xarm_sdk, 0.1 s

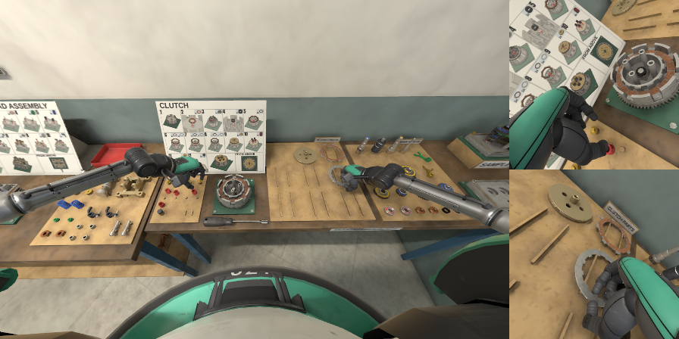R 455 -399 1, -1 -1 -100, 100 -4 -1, 4, tips 17 32 106, 18 58 108, 6 44 75, -10 40 66, -21 39 60. L 446 192 79, -1 0 -100, -80 60 1, 20, tips 15 -22 125, 15 -71 126, 6 -44 75, -10 -40 66, -21 -39 60. Base. Head -3 51. Camera 79 -4 596, 62 -3 -78, -5 -100 0
right.set_servo_cartesian([454.5, -398.5, 0.9, -179.3, 0.5, 87.9])
right.set_gripper_position(35)
right.move_thumb(17.4, 31.8, 106.3)
right.move_index(18.4, 57.7, 108.1)
right.move_middle(6.5, 43.9, 74.7)
right.move_ring(-10.0, 40.4, 65.9)
right.move_little(-21.5, 38.6, 59.6)
left.set_servo_cartesian([445.8, 191.5, 78.7, 179.3, -0.4, -126.8])
left.set_gripper_position(179)
left.move_thumb(15.0, -22.5, 124.6)
left.move_index(15.4, -71.4, 125.8)
left.move_middle(6.1, -43.9, 74.6)
left.move_ring(-9.9, -40.4, 66.5)
left.move_little(-20.8, -39.2, 59.8)
base.move(0.0, 0.0, 0.0)
head.move(-2.9, 50.9)

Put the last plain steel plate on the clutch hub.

right.set_servo_cartesian([454.6, -398.5, 1.5, -179.3, 0.5, 87.9])
right.set_gripper_position(0)
right.move_thumb(18.4, 36.8, 103.3)
right.move_index(19.4, 50.7, 104.1)
right.move_middle(6.5, 43.9, 71.8)
right.move_ring(-9.9, 40.4, 62.9)
right.move_little(-20.5, 39.6, 57.6)
left.set_gripper_position(180)
left.move_thumb(14.9, -22.4, 124.6)
left.move_index(15.3, -71.3, 125.8)
left.move_middle(6.0, -44.0, 74.8)
left.move_ring(-9.9, -40.6, 66.4)
left.move_little(-21.2, -39.1, 59.0)
base.move(0.1, 0.1, 0.0)
head.move(-3.0, 50.8)
